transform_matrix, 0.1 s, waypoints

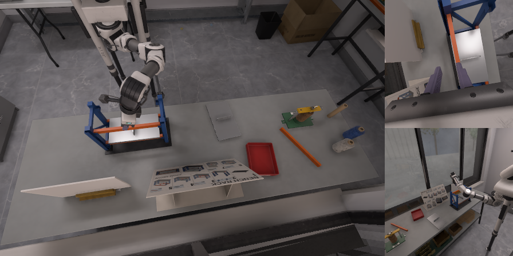R 829 49 323, -1 -38 -93, -100 3 0, 33. Base. Camera 1204 222 981, -42 13 -90, 20 98 5
matrix: -0.026 -1.000 -0.008 0.829 -0.926 0.027 -0.376 0.049 0.376 -0.003 -0.927 0.323; gripper: 0.033
base: 0.000 0.000 0.000

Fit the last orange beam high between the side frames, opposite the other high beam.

matrix: -0.030 -1.000 -0.005 0.830 -0.923 0.030 -0.382 0.050 0.382 -0.006 -0.924 0.323
base: 0.013 0.043 0.002
